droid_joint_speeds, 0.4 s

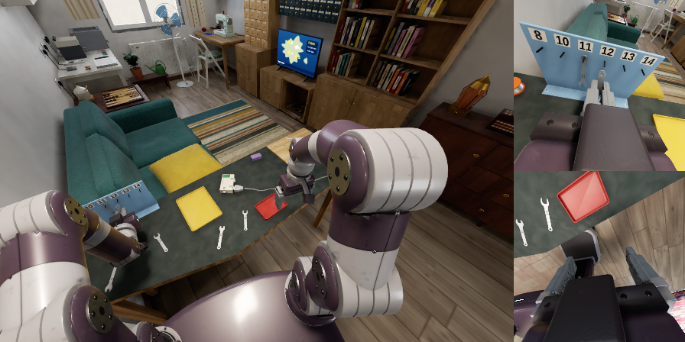R joints 17 -8 21 120 0 47 -17, 316 -266 183, 0 0 -100, 0 -100 0, 94. L joints 14 16 49 108 3 -63 1, 523 320 107, 90 28 -34, 31 -95 2, 9. Torso joints 597. Base. Camera 17 -27 713, 65 -24 -73, -34 -94 0

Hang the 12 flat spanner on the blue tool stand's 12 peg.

[0.00, 0.00, 0.00, 0.00, 0.00, 0.00, 0.00, 0.00, -0.01, 0.09, -0.02, -0.12, 0.00, -0.01, -0.05, 1.00, 0.000, 0.000, 0.000, 0.000]
